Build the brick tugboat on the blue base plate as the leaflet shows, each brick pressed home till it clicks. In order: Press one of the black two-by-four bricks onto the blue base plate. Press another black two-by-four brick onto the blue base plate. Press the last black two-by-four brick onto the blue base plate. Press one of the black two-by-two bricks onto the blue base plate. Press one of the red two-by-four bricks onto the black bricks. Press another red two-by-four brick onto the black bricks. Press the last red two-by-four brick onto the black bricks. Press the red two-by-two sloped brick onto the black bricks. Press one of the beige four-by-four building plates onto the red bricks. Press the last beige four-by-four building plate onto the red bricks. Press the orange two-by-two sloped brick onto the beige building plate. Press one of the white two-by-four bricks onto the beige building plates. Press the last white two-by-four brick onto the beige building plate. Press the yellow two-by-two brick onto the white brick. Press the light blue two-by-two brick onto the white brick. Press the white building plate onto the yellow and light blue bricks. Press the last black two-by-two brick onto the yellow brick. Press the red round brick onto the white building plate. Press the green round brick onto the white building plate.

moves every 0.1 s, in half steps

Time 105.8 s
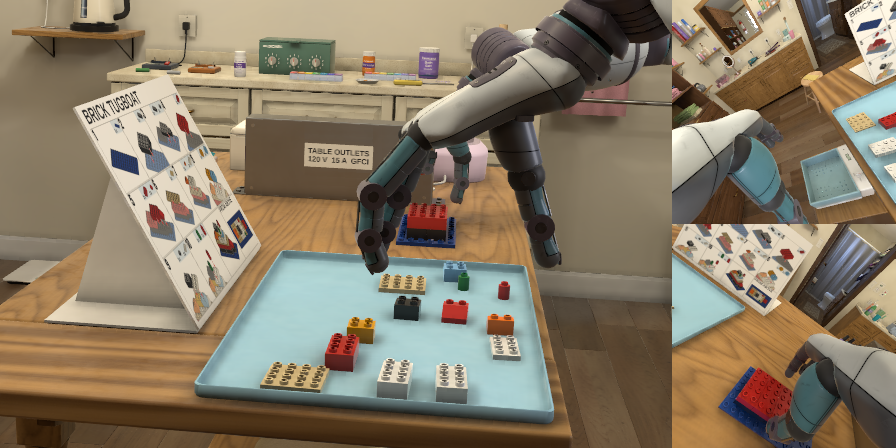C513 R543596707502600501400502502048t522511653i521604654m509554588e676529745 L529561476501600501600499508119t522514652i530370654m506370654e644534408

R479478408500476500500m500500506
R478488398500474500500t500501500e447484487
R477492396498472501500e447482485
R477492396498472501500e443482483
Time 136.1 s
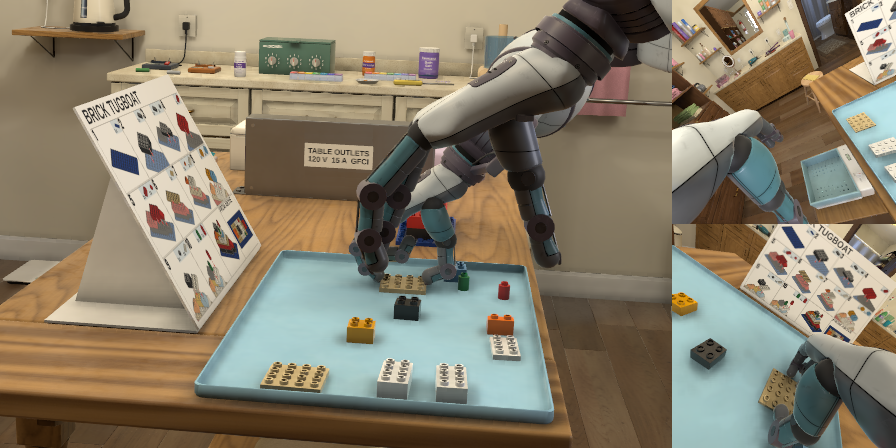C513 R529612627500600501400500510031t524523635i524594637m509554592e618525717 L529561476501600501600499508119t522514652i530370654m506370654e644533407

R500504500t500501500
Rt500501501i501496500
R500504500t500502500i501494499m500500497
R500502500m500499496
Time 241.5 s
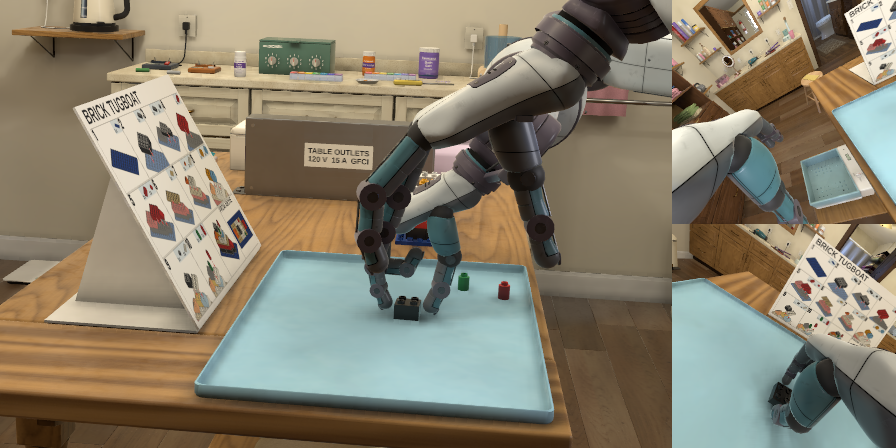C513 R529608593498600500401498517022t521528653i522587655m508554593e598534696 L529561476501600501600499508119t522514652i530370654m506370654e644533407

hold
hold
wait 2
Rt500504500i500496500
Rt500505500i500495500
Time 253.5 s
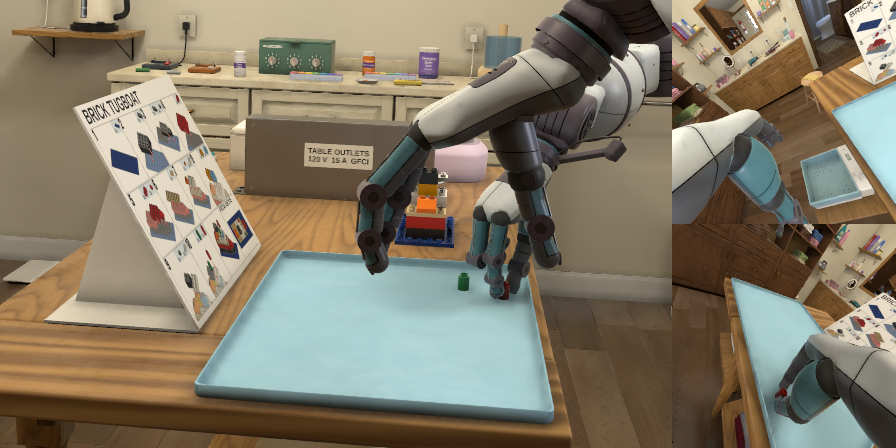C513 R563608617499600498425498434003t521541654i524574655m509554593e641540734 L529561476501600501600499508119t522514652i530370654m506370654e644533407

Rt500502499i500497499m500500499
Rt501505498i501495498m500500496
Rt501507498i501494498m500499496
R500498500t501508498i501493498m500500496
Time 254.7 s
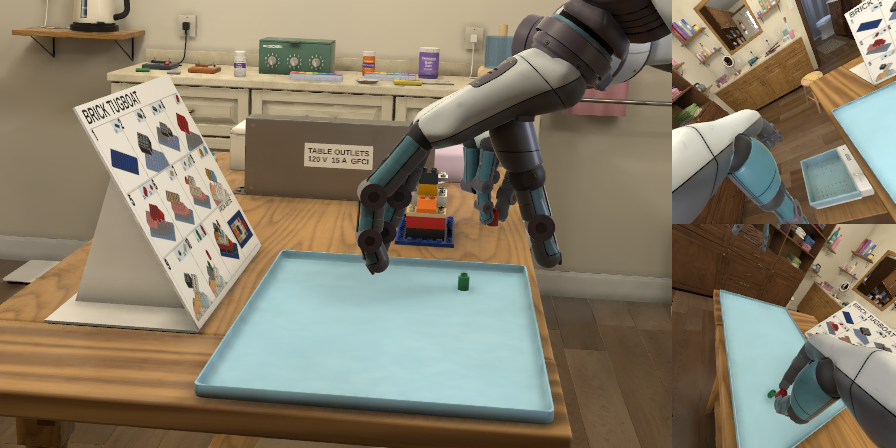C513 R559585634499600498425498434001t521542653i524574655m509555580e652531738 L529561476501600501600499508119t522514652i530370654m506370654e644533407

R475464602m500501498e553500519
R474468603e547500515
R475474605500502500500e544500513
R475478607
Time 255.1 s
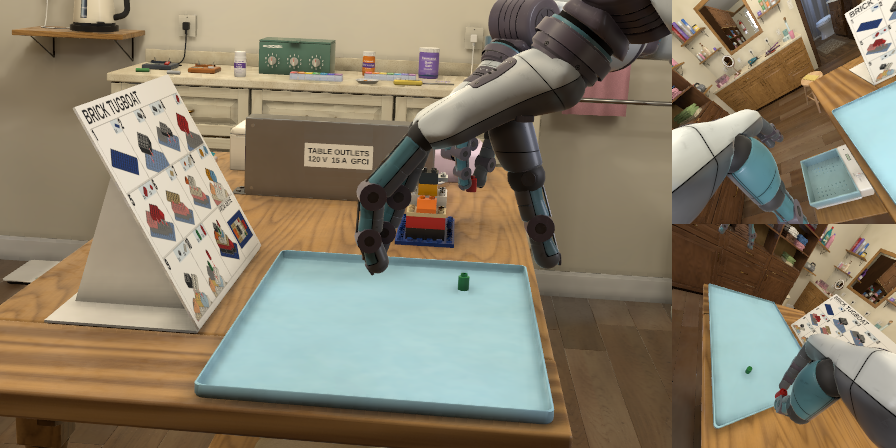C513 R553578657499600498424497435002t521542653i524574655m509555579e664531742 L529561476501600501600499508119t522514652i530370654m506370654e644533407

R475482607
R475486607502502499500
R473488606e520502506
R473490606e512500503
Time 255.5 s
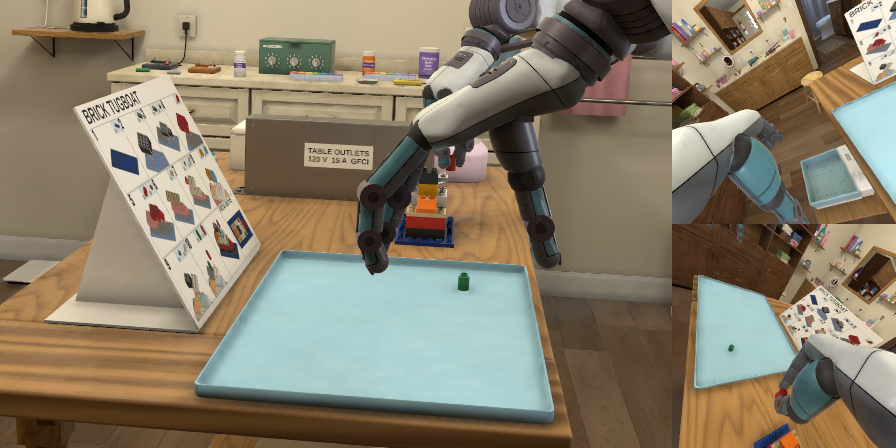C513 R548575681499600498424498435002t521542653i524574655m509555579e670533744 L529561476501600501600499508119t522514652i530370654m506370654e644533407

R474492608503502501500e510502502
R474496608e503504501
R474500609500502500500e500502500
R475506605500502500500
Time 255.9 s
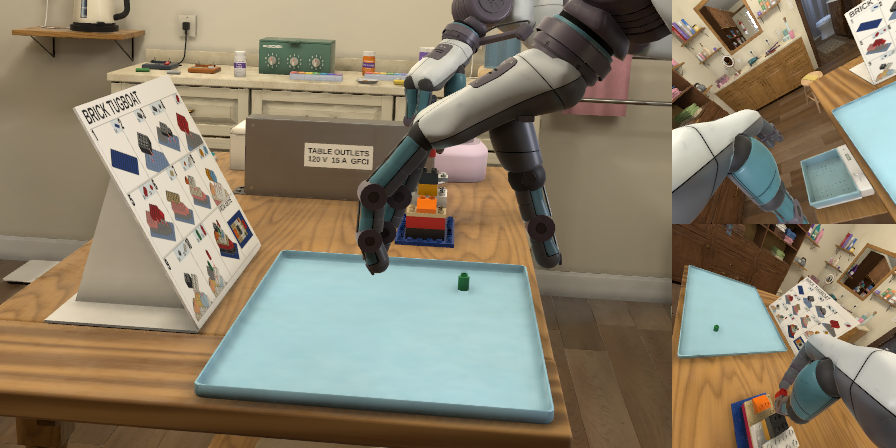C513 R542575705499600497423497436002t521542653i524574655m509555579e671534744 L529561476500600501600499508119t522514652i530370654m506370654e644533407

R478510594
R481516577502502499500
R486518555
R490520531
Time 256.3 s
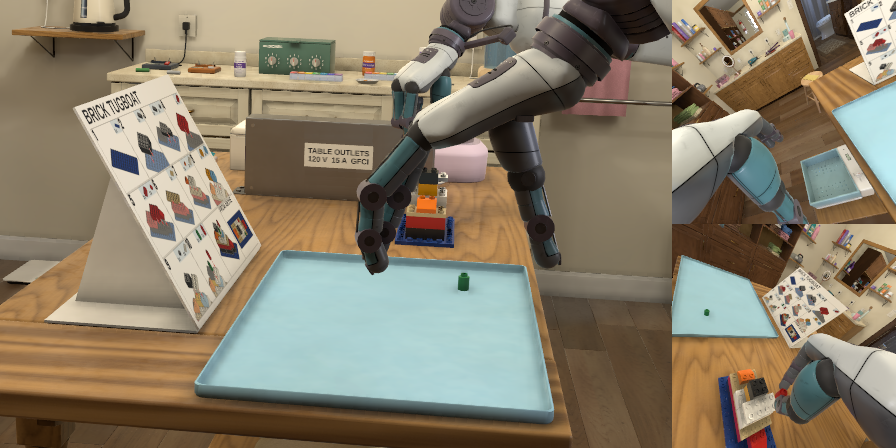C513 R539578720499600498422498437002t521542653i524574655m509555579e669536744 L529561476501600501600499508119t522514652i530370654m506370654e644533407

R495512513
hold
hold
hold
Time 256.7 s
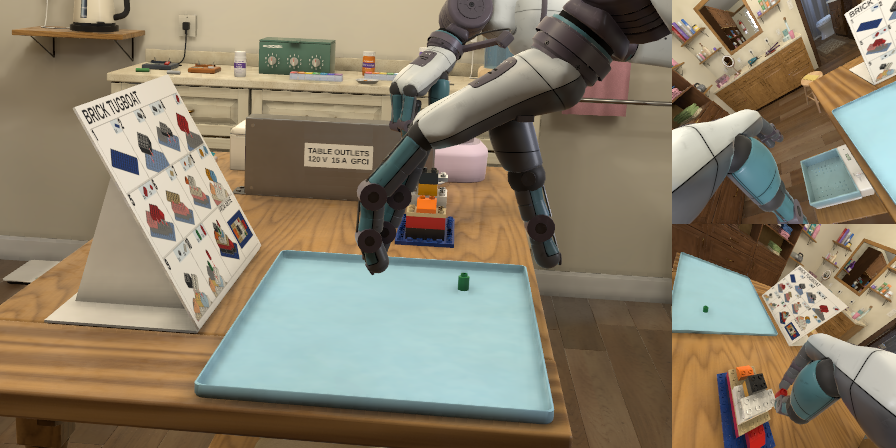C513 R538579721499600498422498437002t521542653i524574655m509555579e668536744 L529561476501600501600499508119t522514652i530370654m506370654e644533407

R500510500
R498518501501500497500
R498522501
R500520500
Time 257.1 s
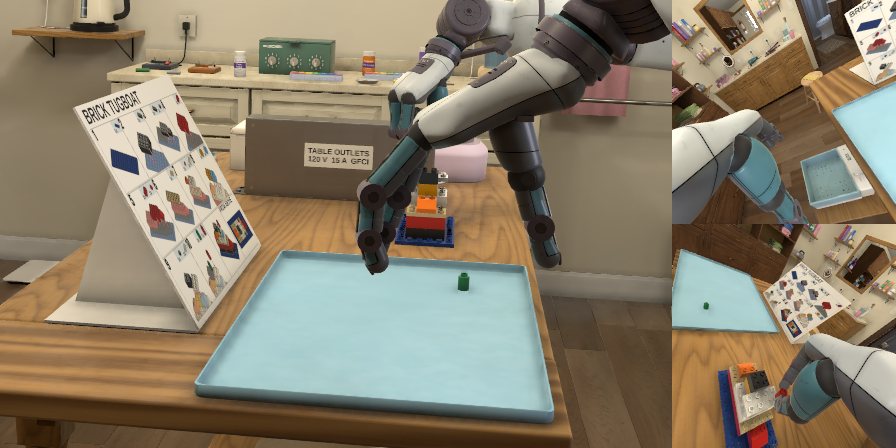C513 R538583721500600499422499437002t521542653i524574655m509555579e668537744 L529561476501600501600499508119t522514652i530370654m506370654e644533407

R502516499e503498501
R500508500
R500504500
R500504500
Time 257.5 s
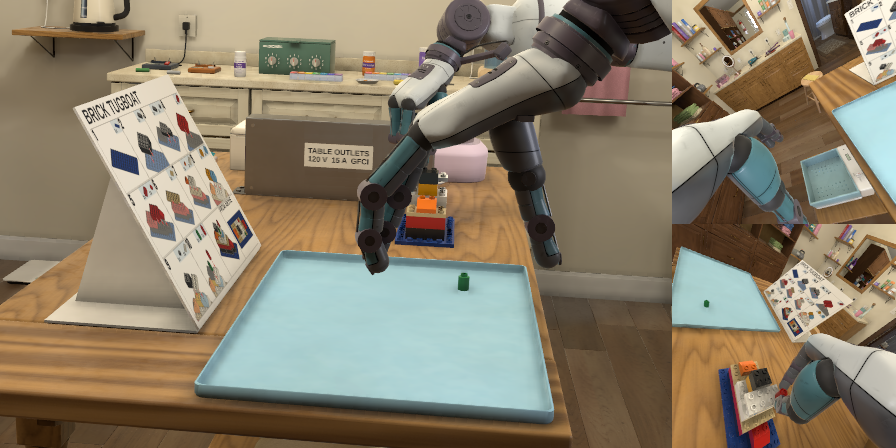C513 R538585721500600499422499437002t521542653i524574655m509555579e668537744 L529561476501600501600499508119t522514652i530370654m506370654e644533407

hold
hold
R500506500
R500508500
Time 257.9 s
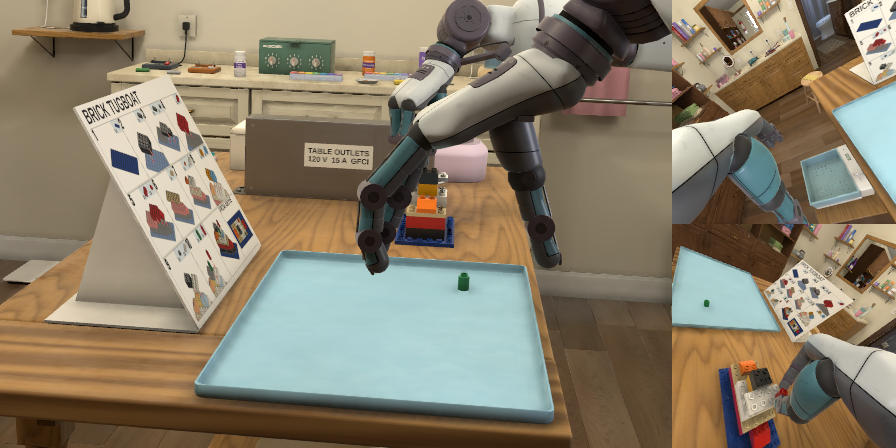C513 R538585721500600499422499437002t521542653i524574655m509555579e668537744 L529561476501600501600499508119t522514652i530370654m506370654e644533407

R500510500
R500510500
R500512500
R500512500
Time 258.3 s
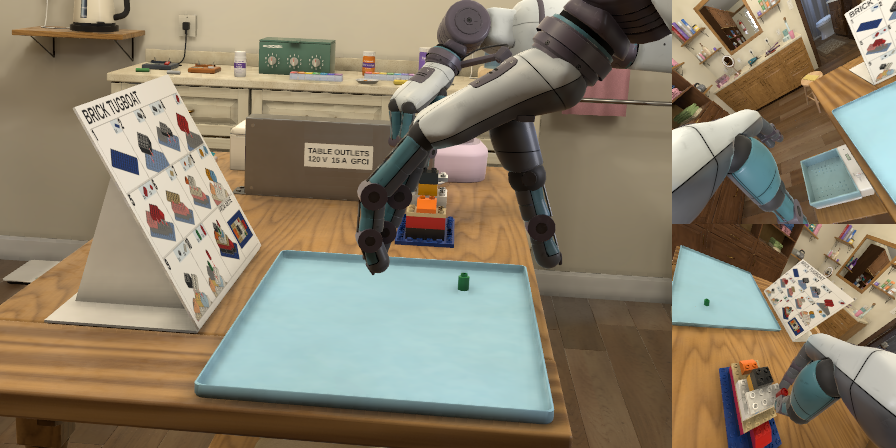C513 R538586721500600499422499437002t521542653i524573655m509555579e668538744 L529561476501600501600499508119t522514652i530370654m506370654e644533407

R498510501
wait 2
Rt501505499i501495499
R501504502t500502500i500498500
R501502502t500499500i500501500
R498500501
Rt500499500
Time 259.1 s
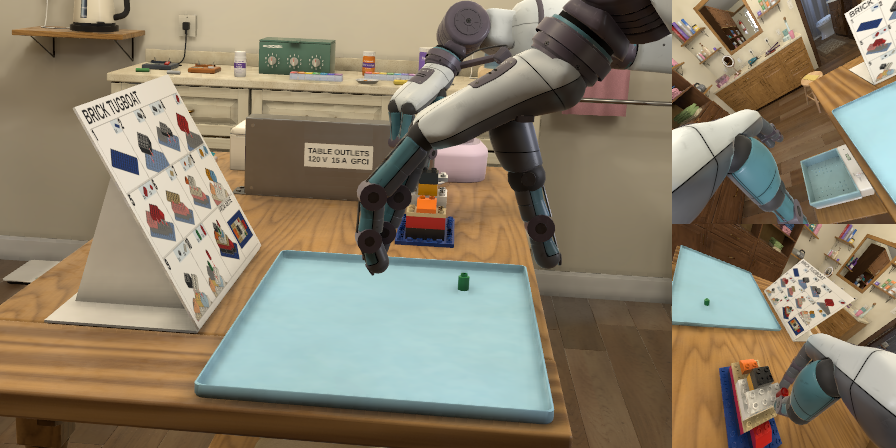C513 R538587721500600499422499437004t521541653i524575655m509555579e668538744 L529561476501600501600499508119t522514652i530370654m506370654e644533407

R500496500t500499500i500501500
R500482500t500497500i499503500
R501468497498502501500t500495500i499506500m500500502
R503458479498508501500t500496500i499505500m500497505
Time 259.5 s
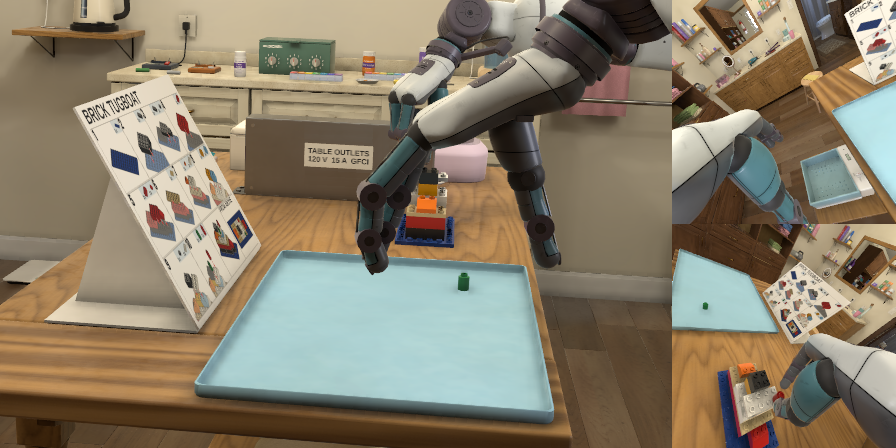C513 R538582720500600498421498438010t521537653i523579655m509555580e668537744 L529561476501600501600499508119t522514652i530370654m506370654e644533407

R506456453500516500500t500498500i500502500m500499508
R510466422502522499500m500500505e517476503
R515480400500528500500m500500503e516478501
R515492391500530500500m500500503e512486501
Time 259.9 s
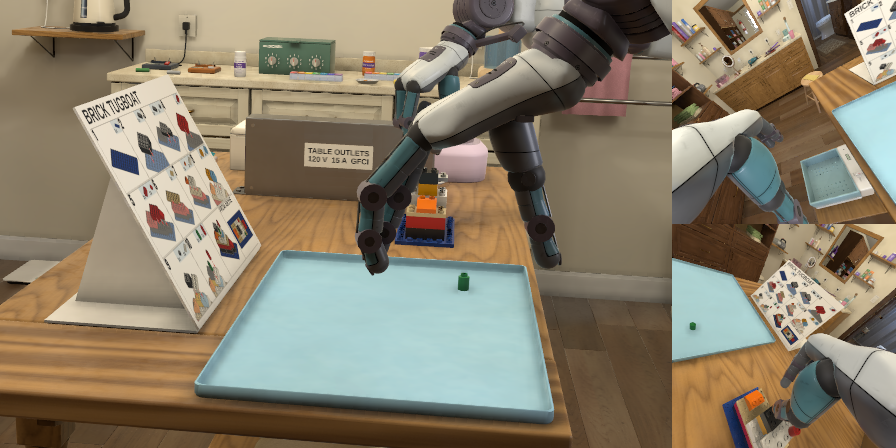C513 R541575702500600499411499454011t521536653i523580655m509554587e671533744 L529561476501600501600499508119t522514652i530370654m506370654e644533408

R515498391500530500500e502486499
R514506389498530501500m500500503e492486497
R514508389499530503500m500500503e482488495
R516512389500530500500e467488491
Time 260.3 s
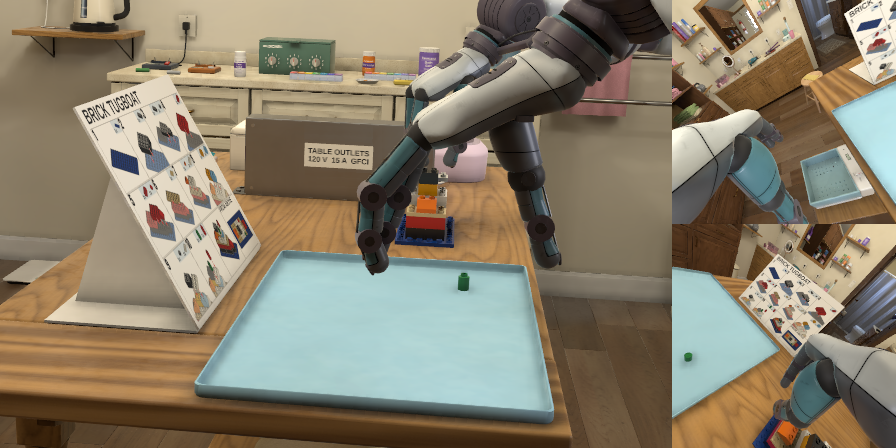C513 R544577678499600499403499475011t521536653i523580655m509554591e670530743 L529561476501600501600499508119t522514652i530370654m506370654e644533407

R514516389500530500500m500501502e454482486
R513520392500530500500
R515524391500530500500
R513528392500530500500
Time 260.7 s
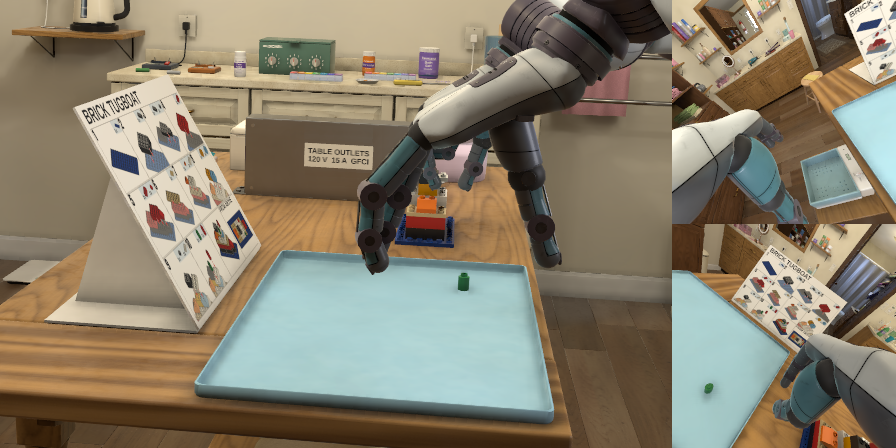C513 R547581654498600500400498498011t521536653i523580655m509554592e657527740 L529561476501600501600499508119t522514652i530370654m506370654e644533407

R512534395500530500500e409486461
R514542398500530500500e401492454
R512548404500530500500e400498448
R509556421500528500500e406510447
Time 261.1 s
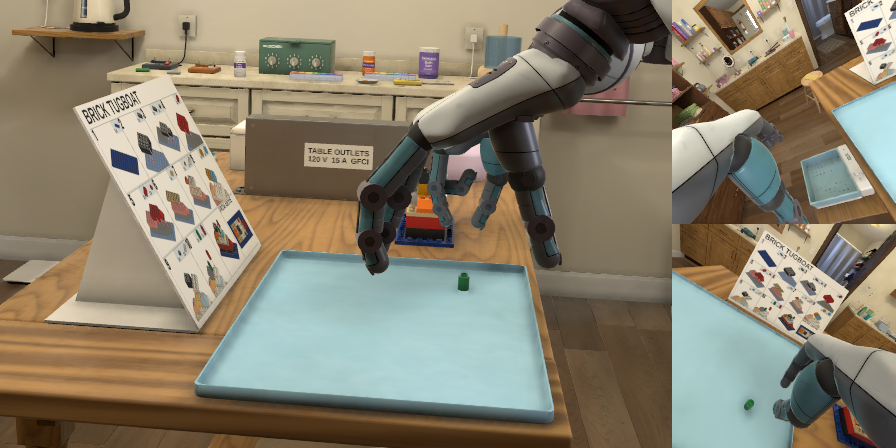C513 R549591633498600500402498520011t521536653i523580655m509554592e637526730 L529561476501600501600499508119t522514652i530370654m506370654e644533407

R506560442502522499500e423520455
R504552467502516499500e451518470
R503538488500512500500 Le500502500
R503520496
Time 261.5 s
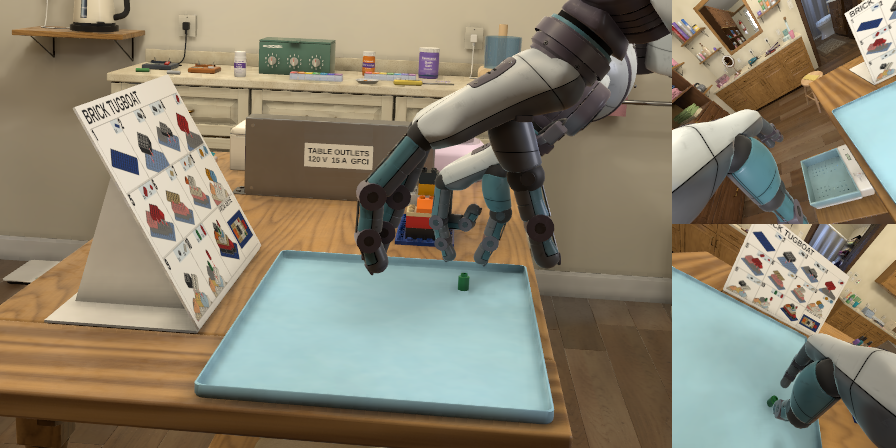C513 R550601627498600500405498532011t521536653i523580655m509554592e625530723 L529562476501600501600499508119t522514652i530370654m506370654e644533407

hold
hold
hold
R500512500t500501500
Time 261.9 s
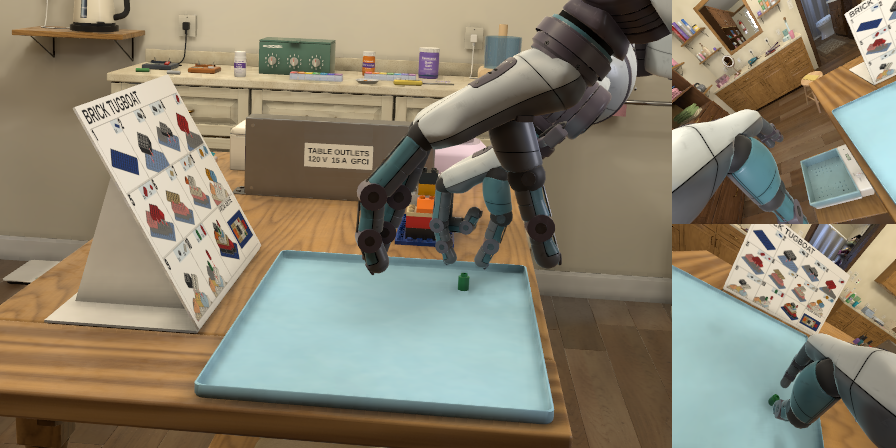C513 R550601626498600500405498531011t521536653i523580655m509554592e624530723 L529561476501600501600499508119t522514652i530370654m506370654e644533407

R498526501e496508497
R498530501
R500526500
R500520500
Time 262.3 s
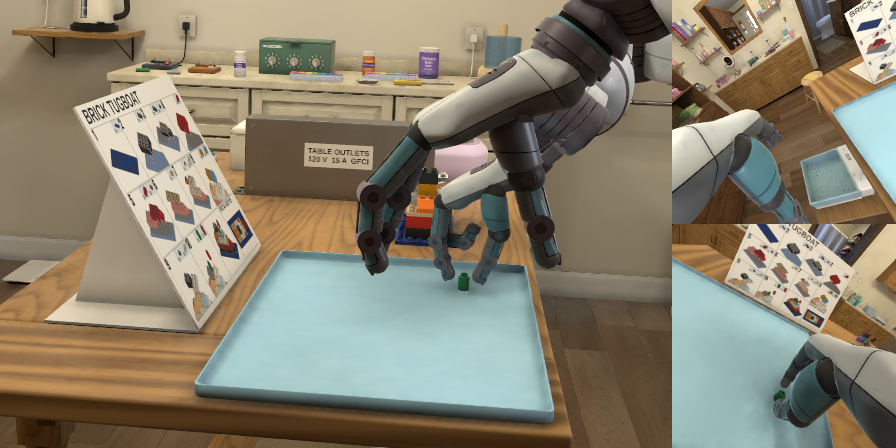C513 R550607626498600500405498531010t521537653i523580655m509554592e624533723 L529561476501600501600499508119t522514652i530370654m506370654e644533407

R500512500
R500506500
hold
hold
Rt500503500i500496500
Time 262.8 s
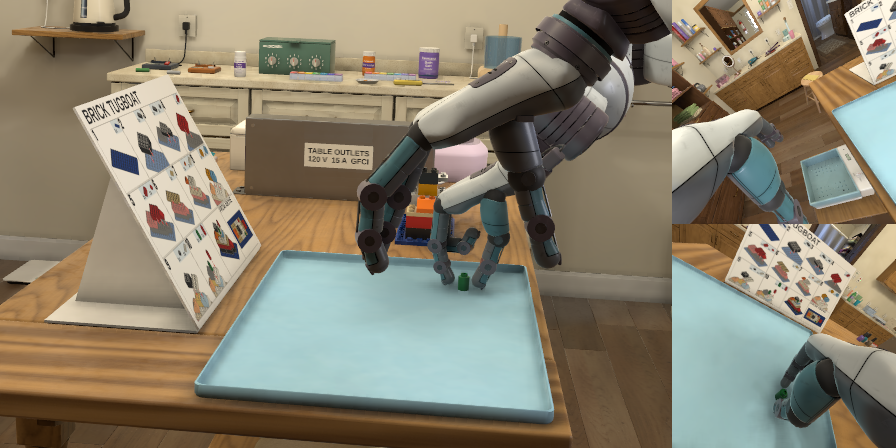C513 R550608626498600500405498531010t521537653i523580655m509554592e623534723 L529561476501600501600499508119t522514652i530370654m506370654e644533407

Rt500505500i500494500
Ri500494500
Rt500504500i501494500
Rt500499500i500498500
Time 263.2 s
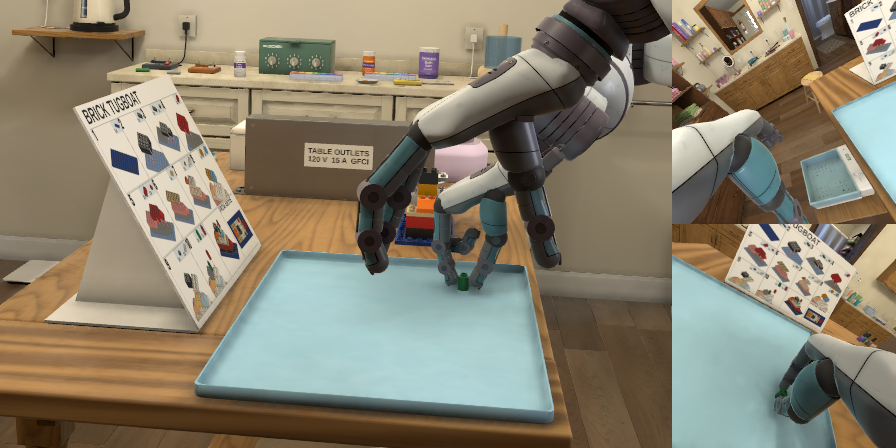C513 R550608626498600500405498531003t521541654i524574656m509554592e623534723 L529561476501600501600499508119t522514652i530370654m506370654e644533407

Rt501503499i501495498
Rt501507498i501492497m500500496
Rt501508498i501494498
R500492500i501494498m500500496
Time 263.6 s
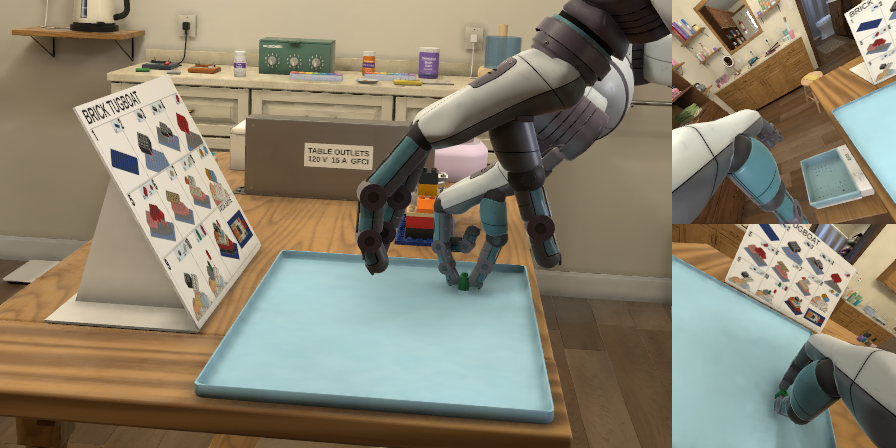C513 R550608626498600500405498531002t521541653i524573655m509555589e623534723 L529561476501600501600499508119t522514652i530370654m506370654e644533407

R500476500m500500496
R500456504500502500500m500500496e504474498
R500436509500506500500m500500496e506462499
R501422526500510500500e522458509 Le500500500
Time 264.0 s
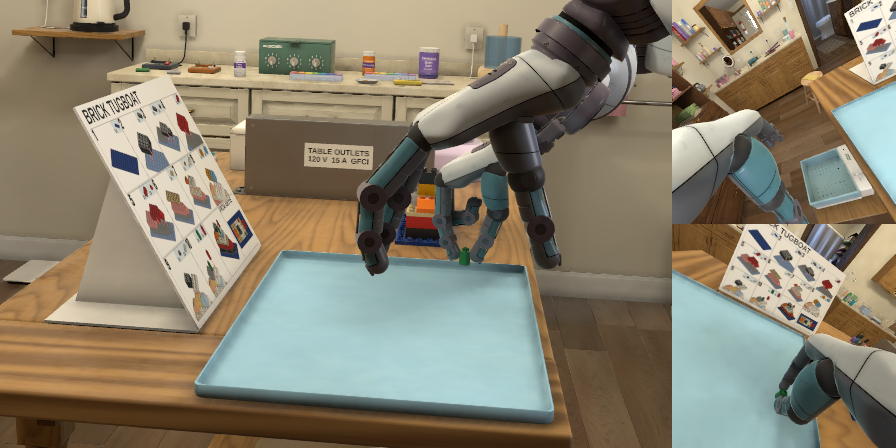C513 R550597628498600500406498534002t521541653i524573655m509555584e625529723 L529561476501600501600499508119t522514652i530370654m506370654e644534408

R502420555502514499500m500500496e540458523
R502428579500516500500e557470531
R502444594499518498500m500500496e566484537
R500452602499518498500e571486537
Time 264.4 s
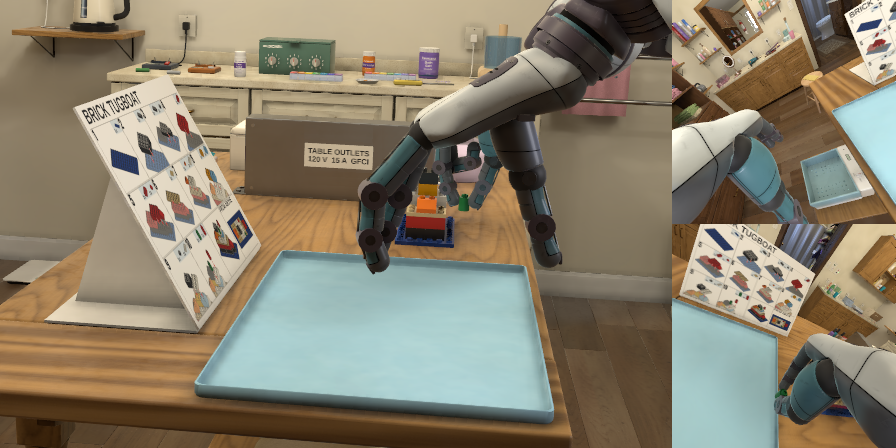C513 R550583646498600500411498546002t521541653i524573655m509555580e637523730 L529561476501600501600499508119t522514652i530370654m506370654e644533407

R499462605500518500500e569496534
R497466606501518502500e568498532
R500476608502518499500e565504529
R501478610502516499500e563506525
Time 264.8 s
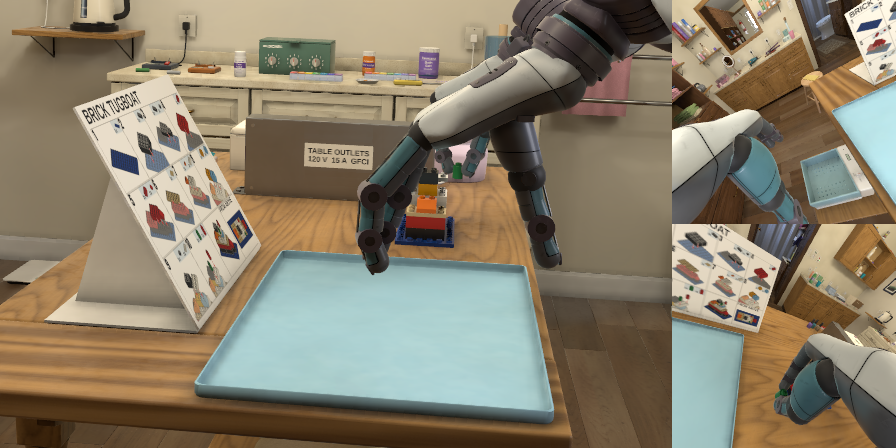C513 R550576669499600501418499557002t521541653i524573655m509555579e652522737 L529561476501600501600499508119t522514652i530370654m506370654e644533407

R501484610502516499500e563512525
R499486611500518500500e559510521
R500492613500518500500e555512518
R499494611501518502500e549512514
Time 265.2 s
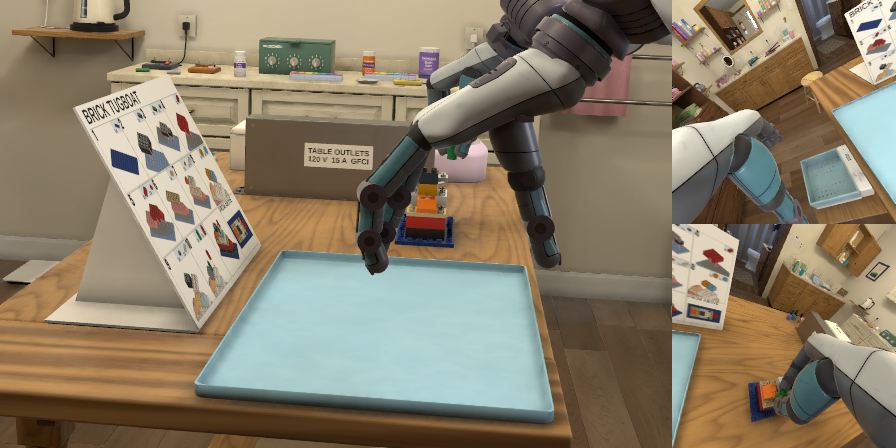C513 R550573694499600500426499567002t521541653i524573655m509555579e665525742 L529561476500600501600499508119t522514652i530370654m506370654e644533407

R501500610503518501500e546512514
R500506604502516499500e536514510
R499510591500514500500e530512508
R499518569501512502500
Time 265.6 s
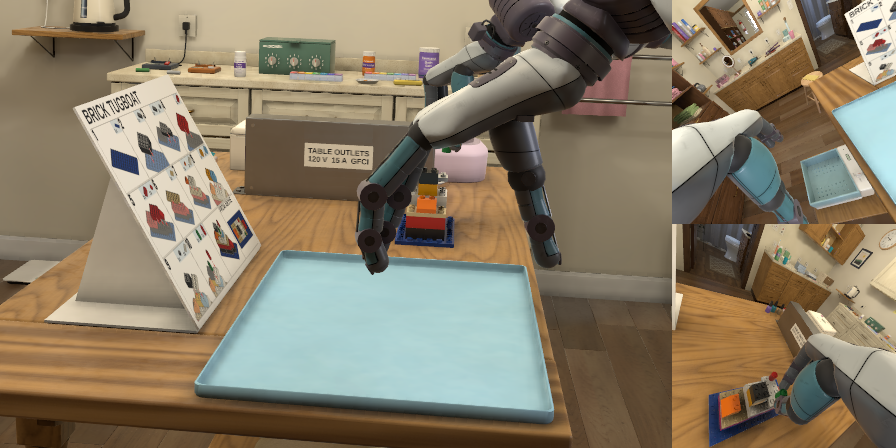C513 R550575715499600500435499576002t521541653i524573655m509555579e673528744 L529561476500600501600499508119t522514652i530370654m506370654e644533407

R501522544503508501500
R500518522503506501500
R499508507
hold
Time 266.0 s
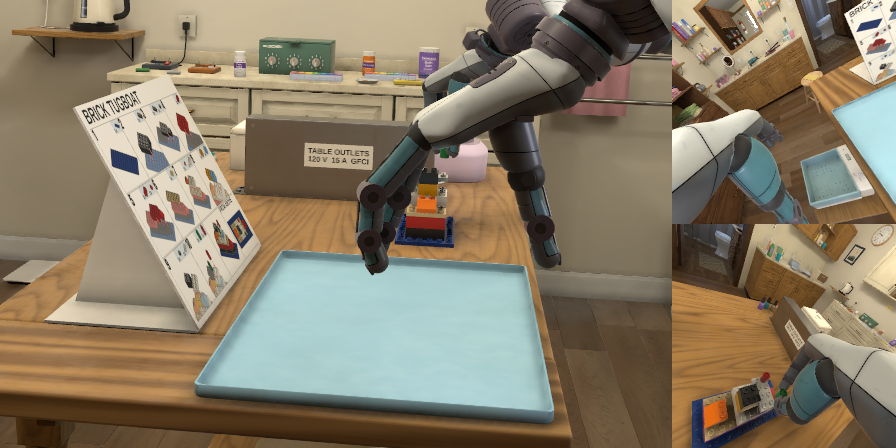C513 R551578720498600501437498578002t521541653i524573655m509555579e675529744 L529561476501600501600499508119t522514652i530370654m506370654e644533407

hold
hold
R498512501
R498524501
